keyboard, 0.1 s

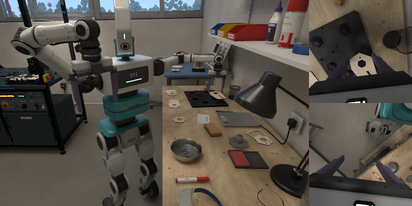R -215 285 641, 0 100 0, 79 0 61, 128. L 474 533 1400, 1 100 0, 98 -1 -19, 90. Base. Camera 592, -1 41 91, 100 2 0

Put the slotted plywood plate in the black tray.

L> d1 f4 w1 x10
